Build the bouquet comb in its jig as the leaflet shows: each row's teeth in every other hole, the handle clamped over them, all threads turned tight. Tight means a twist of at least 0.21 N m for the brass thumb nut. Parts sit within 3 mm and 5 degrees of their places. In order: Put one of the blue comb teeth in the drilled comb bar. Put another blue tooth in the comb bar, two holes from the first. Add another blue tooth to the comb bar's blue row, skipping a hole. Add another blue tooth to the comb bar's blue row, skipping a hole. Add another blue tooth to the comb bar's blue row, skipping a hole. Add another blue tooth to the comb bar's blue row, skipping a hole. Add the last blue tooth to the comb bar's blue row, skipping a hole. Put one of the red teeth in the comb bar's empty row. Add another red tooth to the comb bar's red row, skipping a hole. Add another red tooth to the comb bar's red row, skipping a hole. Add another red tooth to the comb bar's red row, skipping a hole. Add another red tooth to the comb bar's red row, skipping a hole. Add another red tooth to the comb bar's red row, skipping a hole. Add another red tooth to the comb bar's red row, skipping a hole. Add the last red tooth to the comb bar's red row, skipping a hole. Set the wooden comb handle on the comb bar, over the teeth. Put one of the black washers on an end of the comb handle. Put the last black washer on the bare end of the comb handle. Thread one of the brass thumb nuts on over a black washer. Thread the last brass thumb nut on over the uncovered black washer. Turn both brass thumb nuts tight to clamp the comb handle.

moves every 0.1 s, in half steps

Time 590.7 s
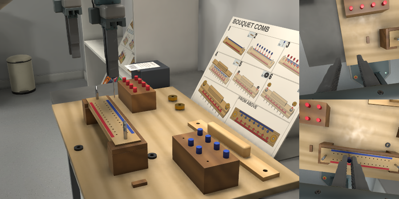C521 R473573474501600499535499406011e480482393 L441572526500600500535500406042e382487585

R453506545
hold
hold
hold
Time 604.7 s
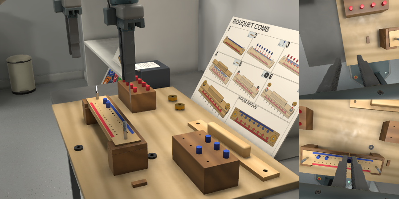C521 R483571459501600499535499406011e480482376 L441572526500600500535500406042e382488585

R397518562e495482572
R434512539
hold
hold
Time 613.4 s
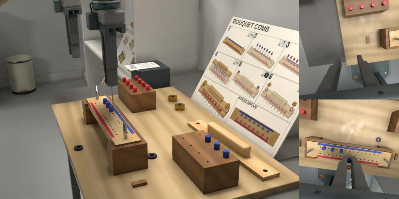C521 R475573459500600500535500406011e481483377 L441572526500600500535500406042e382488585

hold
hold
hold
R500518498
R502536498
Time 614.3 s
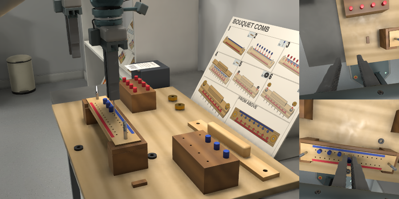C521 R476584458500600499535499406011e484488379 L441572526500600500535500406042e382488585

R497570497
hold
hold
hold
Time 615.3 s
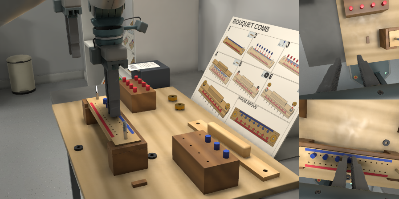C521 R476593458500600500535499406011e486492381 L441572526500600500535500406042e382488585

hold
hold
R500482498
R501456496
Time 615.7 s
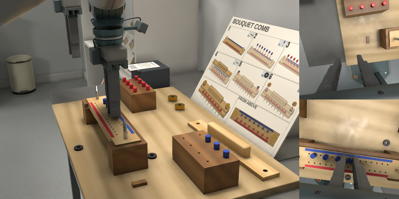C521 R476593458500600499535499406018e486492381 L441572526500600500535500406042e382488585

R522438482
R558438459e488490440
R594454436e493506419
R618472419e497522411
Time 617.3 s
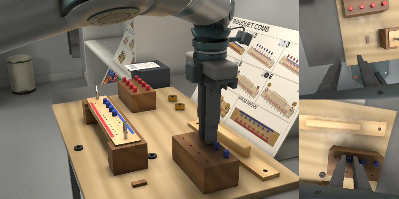C521 R528595424500600500535500406018e486507352 L441572526500600500535500406042e382487585

hold
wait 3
R498496502
hold
hold
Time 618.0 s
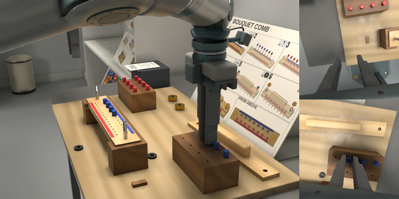C521 R528595424500600500535500406018e486507352 L441572526500600500535500406042e382487585

R498498502
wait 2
R498500498
R500502498500500500482
hold
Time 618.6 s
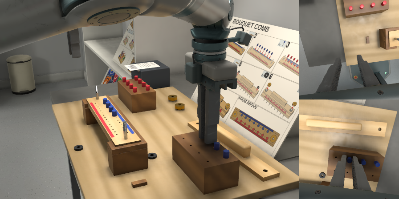C521 R528595424500600499535500406011e486507352 L441572526500600500535500406042e382487585

hold
hold
R498496500
R498472500
R498440500
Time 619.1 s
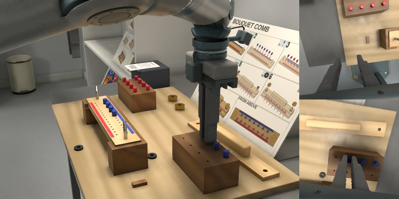C521 R528593424500600499535500406011e486507352 L441572526500600500535500406042e382488585

R498396500
R491372502e479444504
R458380522
R419410544500500500500
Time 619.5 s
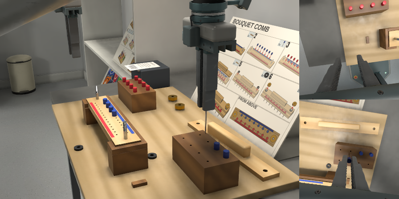C521 R525575426500600500535500406011e483499352 L441572526500600500535500406042e382487585

R384448561
R366476571e489458530
R359494576e493462541
R356504577e495462550
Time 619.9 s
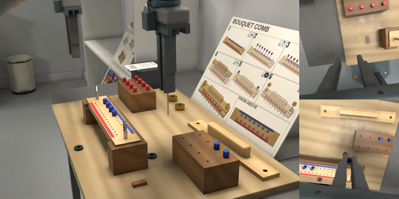C521 R505571437501600500535499406011e481491355 L441572526500600500535500406042e382487585

R356510577e499466561
R361514574e500468567
R378514564e500474566
R403512551e500480555
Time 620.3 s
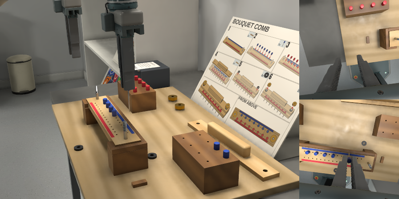C521 R484573449501600499535499406011e480485365 L441572526500600500535500406042e382488585

R438508530
R468504514
hold
hold
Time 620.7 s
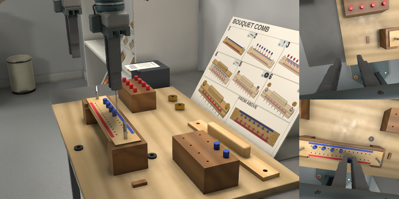C521 R478574451500600500535500406011e480483369 L441572526500600500535500406042e382488585

hold
R498498500
R498508500
R498524498
R498544498
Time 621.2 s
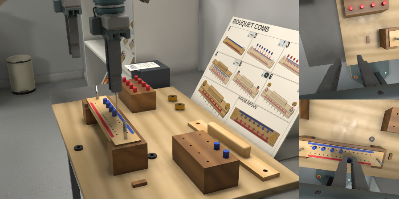C521 R478576452500600500535500406011e480484370 L441572526500600500535500406042e382488585

R498556498
R498572498e523532517
R498586498e526538522
R496582499
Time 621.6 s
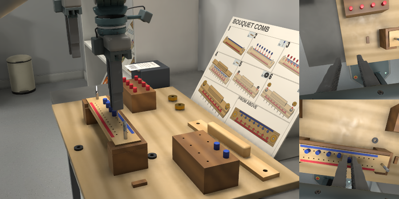C521 R478588451500600500535500406011e484489372 L441572526500600500535500406042e382487585

R496556499
hold
hold
R498500498
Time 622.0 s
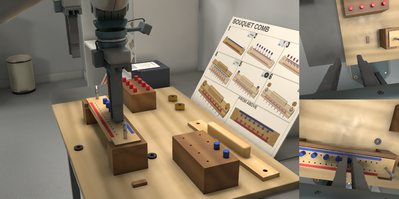C521 R478593452500600500535500406011e485492374 L441572526500600500535500406042e382487585

hold
R498500498500500500510
R498500498500500500507
hold
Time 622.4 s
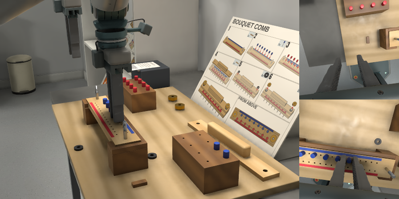C521 R478593451500600500535500406018e486492373 L441572526500600500535500406042e382487585

hold
R498494500
R500470498
R508444493
R541436472e483486455
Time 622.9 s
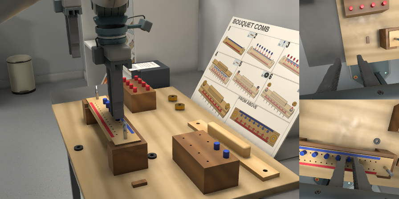C521 R479590451500600500535500406018e485491372 L441572526500600500535500406042e382487585

R577442445e486502433
R609464423e491520418
R623480412e495532417
R630494409e498538426
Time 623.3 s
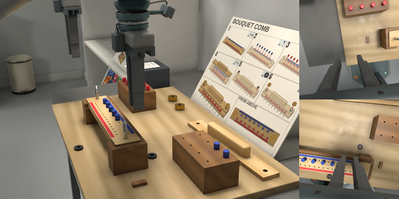C521 R493582442500600500535500406018e483492360 L441572526500600500535499406042e382487585

R631502408e499542436
R631510408e501544449
R631516408e505544460
R628526409e508546471
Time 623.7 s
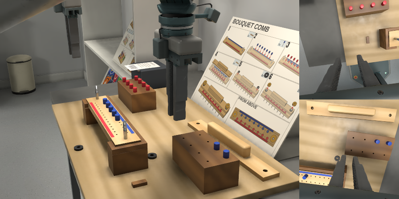C521 R515583427499600501535501406018e482499350 L441572526500600500535500406042e382488585

R621536416e512546482
R585554439e514542493
R546560467e514536501
R517548487e513526507
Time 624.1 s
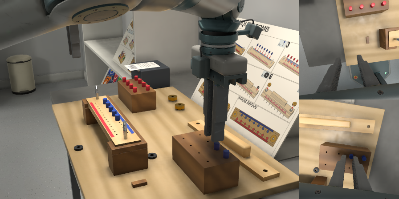C521 R530591416499600500535501406018e484506346 L441572526500600500535500406042e382488585

hold
hold
hold
hold
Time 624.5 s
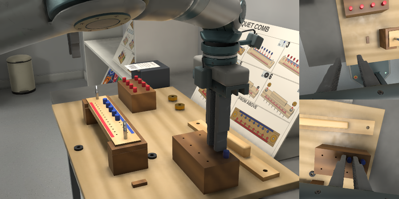C521 R531594416500600500535500406018e484507347 L441572526500600500535500406042e382487585

R498500502500500500482
hold
hold
hold
R498494500
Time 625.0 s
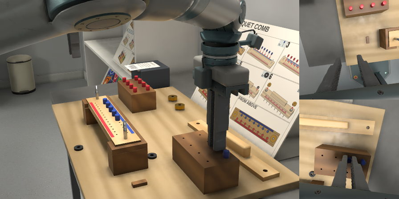C521 R531595416500600500535500406011e484507347 L441572526500600500535500406042e382487585

R498468500
R498436500
R498394500
R489370504e480446506
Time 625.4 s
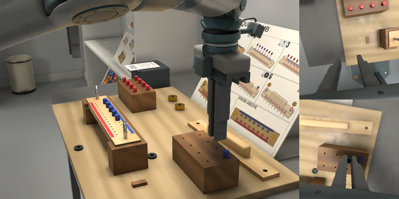C521 R531587416500600500535500406011e483505346 L441572526500600500535500406042e382487585

R456380523e479442510
R417410545e481444514
R383450567e486454519
R365478575e490460527
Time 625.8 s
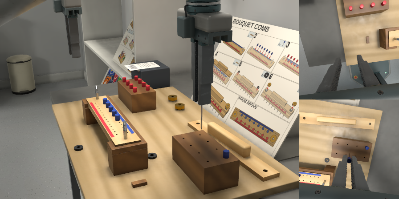C521 R521571421501600500535500406011e479495347 L441572526500600500535500406042e382487585

R358496580e495464534
R356504579e499466543
R356510579e503466554
R358514578e503466562
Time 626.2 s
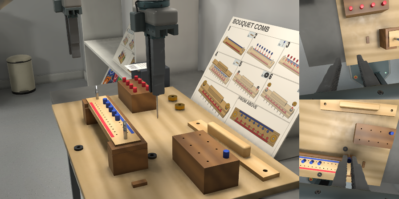C521 R499571434501600499535499406011e478489353 L441572526500600500535500406042e382487585

R377514567
R401512552
R438508532
R468504516
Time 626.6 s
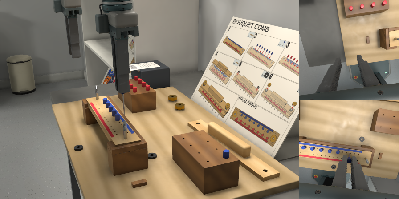C521 R482573444501600499535499406011e478484361 L441572526500600500535500406042e382487585

hold
R496500501
hold
hold
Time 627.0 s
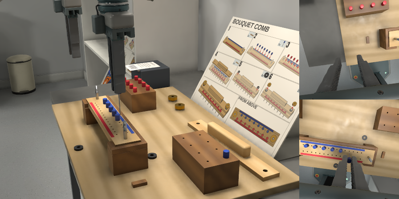C521 R481573445500600500535500406011e479484362 L441572526500600500535500406042e382487585

R498516500
R500536500
R498554500e517522514
R500564500e519526516
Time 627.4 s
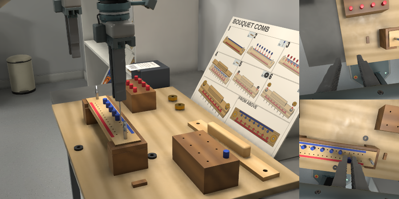C521 R481579445500600500535500406011e480486363 L441572526500600500535500406042e382487585

R498578498e523532517
R497588497
R497570497
hold
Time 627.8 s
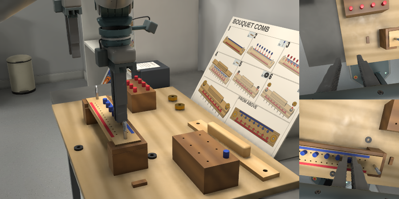C521 R481592445500600500535500406011e484492366 L441572526500600500535500406042e382487585

hold
hold
hold
hold
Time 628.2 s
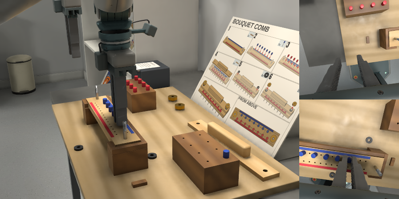C521 R481593444500600500535500406011e484493366 L441572526500600500535500406042e382487585

R498498500500500500510
R498498500500500500507
hold
hold
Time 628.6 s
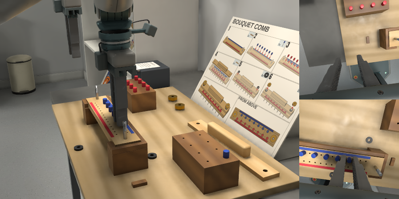C521 R481592445500600500535500406018e484493366 L441572526500600500535500406042e382487585

R498484498
R500456498
R522434482
R558430457e479490444
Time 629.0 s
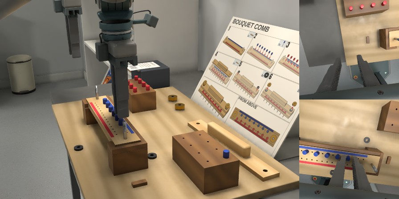C521 R482586443500600500535500406018e483491364 L441572526500600500535500406042e382487585

R594446432e481508426
R619468415e486524421
R629488407e493538429
R631500404e497542438
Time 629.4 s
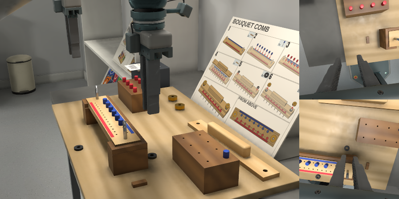C521 R501581431499600501535501406018e480493351 L441572526500600500535500406042e382488585

R631510404e501544449
R631518404e504544462
R631526406e509552469
R629536407e516568475
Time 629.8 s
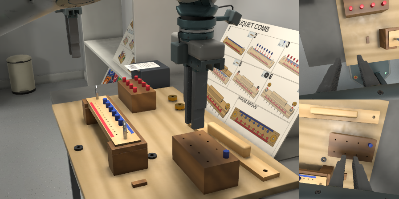C521 R523584416499600501535501406018e480500343 L441572526500600500535500406042e382487585

R606552425e520572484
R568566449e520560494
R532562476
hold
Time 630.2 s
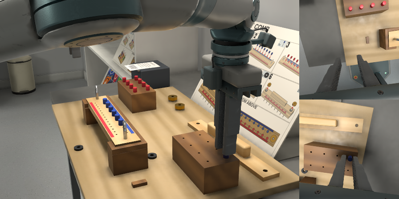C521 R534593407499600500535501406018e483510341 L442572526500600500535500406042e382487585

R500516500
hold
hold
R498500500
hold
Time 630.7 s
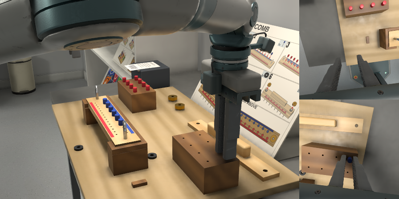C521 R534595407500600500535500406018e483511341 L441572526500600500535500406042e382487585

hold
R498500500 L521500490
R500500498500500500482 L545502481500500500482
L579510466
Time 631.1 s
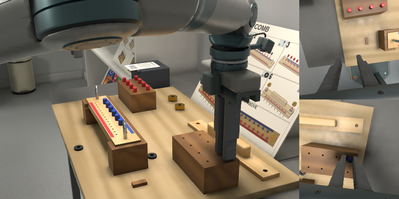C521 R534595407500600500535500406012e483511340 L444572525500600500535500406025e385487584

L604520455e604502443
L620530448e617508433
R498496500 L624538445e620516428
R498472500 L626544445e618528427
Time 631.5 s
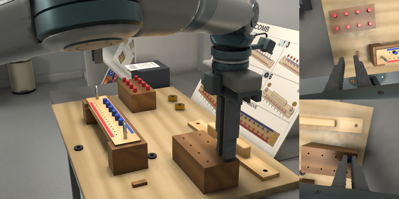C521 R534595407500600500535500406011e483512341 L462576517499600500535500406024e402488574

R498438500 L624552445e614538426
R498392502 L617562450
R489366506 L602570455
R453378527e481442510 L570574470
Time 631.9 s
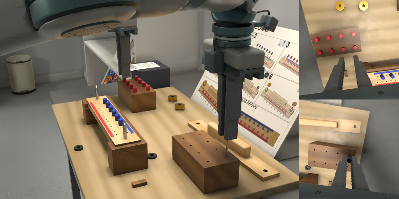C521 R534582407500600501535500406011e481506340 L482585509499600500535500406024e420494563

R413412551e483446513 L536568483
R378452572e486452515 L513548497
R361478583
R355494585
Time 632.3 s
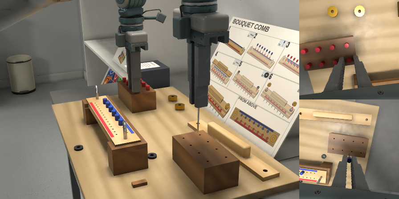C521 R519571417501600500535499406011e478498342 L486594507500600500535500406024e425500560

R355506583
R355512583e506468548
R357514582
R376512573
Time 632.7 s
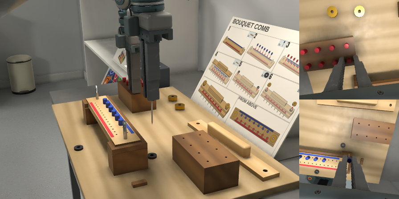C521 R496572430501600499535499406011e478492348 L487595507500600500535500406024e425500560

R399512558
R437508536
R465504519
hold
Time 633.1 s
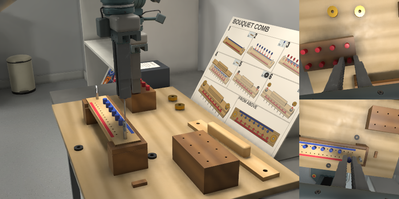C521 R484574437500600500535500406011e479490354 L486595507500600500535500406024e425500560

hold
hold
hold
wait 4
R500516500
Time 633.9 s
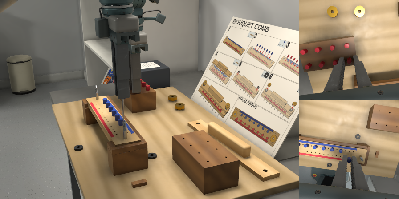C521 R483574438500600500535500406011e479490354 L487595507500600500535500406024e425500560

R502536500e511514506
R502554500
R500564500
R496578499
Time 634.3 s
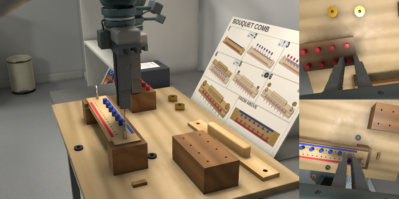C521 R484581438500600500535500406011e481492355 L487595507500600500535500406024e425500560

R494588499e525542516
R494568499
R496538499
hold
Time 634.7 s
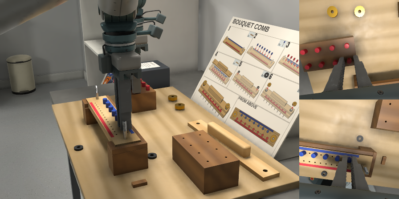C521 R483593437500600500535500406011e484498357 L487595507500600500535500406024e425500560

L496498501
hold
hold
R498502502500500500510 L498500500500500500476
